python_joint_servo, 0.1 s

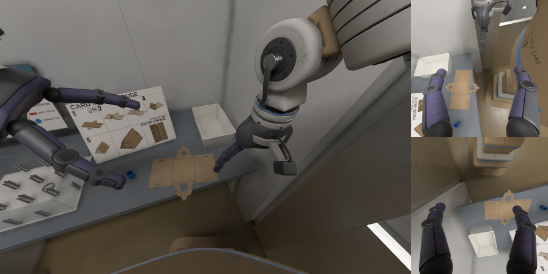R joints 158 5 -125 122 -30 44 120, 265 -101 324, 0 0 -100, 0 100 0, 126, tips 0 -74 146, 0 74 147. L joints 98 54 -28 143 -72 36 -145, 245 124 458, 18 -76 -62, -98 -17 -7, 126, tips 0 75 146, 0 -74 147. Torso joints 537. Base. Camera 96 1 607, 69 -1 -73, -1 -100 0
right.servo_j([2.764, 0.088, -2.188, 2.137, -0.521, 0.767, 2.097])
right.gripper.move(0.126)
right.move_thumb(0.000, -0.074, 0.146)
right.move_index(0.000, 0.074, 0.147)
left.servo_j([1.707, 0.934, -0.482, 2.491, -1.260, 0.629, -2.523])
left.gripper.move(0.126)
left.move_thumb(0.000, 0.075, 0.146)
left.move_index(0.000, -0.074, 0.147)
torso.move(0.537)
base.move(0.000, 0.000, 0.000)

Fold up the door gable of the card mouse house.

right.servo_j([2.765, 0.090, -2.187, 2.141, -0.521, 0.766, 2.099])
left.servo_j([1.709, 0.933, -0.481, 2.494, -1.259, 0.630, -2.516])
base.move(0.031, 0.050, -0.072)
